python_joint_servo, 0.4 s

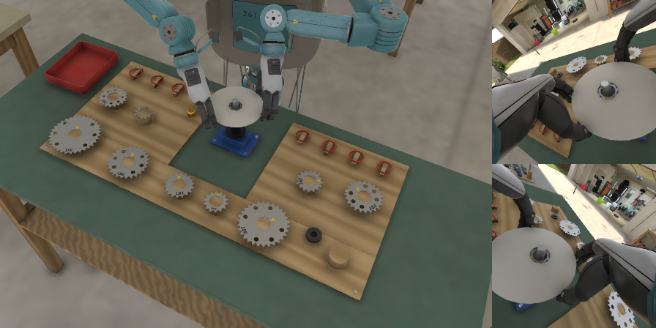R joints 132 35 -124 104 85 -37 61, 571 -99 126, -8 19 -98, 95 31 -2, 67, tips 14 5 124, 23 88 125, 6 86 125. L joints 104 21 -87 112 56 -98 112, 524 35 125, 5 -17 -98, -93 -37 1, 66, tips 14 -5 124, 24 -88 125, 6 -85 125. Torso joints 216. Base. Camera 1375 87 960, -61 -7 -79, -13 99 2
right.servo_j([2.299, 0.611, -2.166, 1.823, 1.489, -0.653, 1.057])
right.gripper.move(0.067)
right.move_thumb(0.014, 0.005, 0.124)
right.move_index(0.023, 0.088, 0.125)
right.move_middle(0.006, 0.086, 0.125)
left.servo_j([1.819, 0.368, -1.516, 1.949, 0.977, -1.702, 1.960])
left.gripper.move(0.066)
left.move_thumb(0.014, -0.005, 0.124)
left.move_index(0.024, -0.088, 0.125)
left.move_middle(0.006, -0.085, 0.125)
torso.move(0.216)
base.move(0.000, 0.000, 0.000)

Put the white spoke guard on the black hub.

right.servo_j([2.295, 0.608, -2.168, 1.824, 1.480, -0.651, 1.066])
right.gripper.move(0.066)
right.move_thumb(0.015, 0.006, 0.124)
right.move_index(0.024, 0.087, 0.125)
left.servo_j([1.815, 0.367, -1.519, 1.949, 0.973, -1.700, 1.962])
left.gripper.move(0.064)
left.move_thumb(0.016, -0.007, 0.124)
left.move_index(0.024, -0.087, 0.125)
